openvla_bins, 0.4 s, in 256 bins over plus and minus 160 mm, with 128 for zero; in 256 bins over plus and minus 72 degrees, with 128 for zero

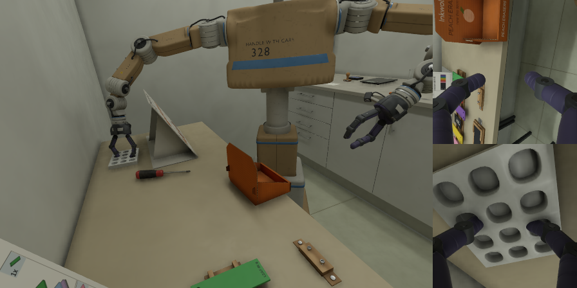R -415 53 1000, 7 98 20, 99 -4 -16, 46, tips 0 -31 145, 0 31 146. L 382 -13 622, -69 68 24, 65 45 61, 44, tips 0 31 146, 0 -30 146. Base. Camera 1287, -10 -91 -40

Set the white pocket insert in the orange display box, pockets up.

129 106 109 128 128 128 63 128 125 129 128 133 130 128 128 128 128 128 128 89 128 128 128 128 128 128 128 128 128
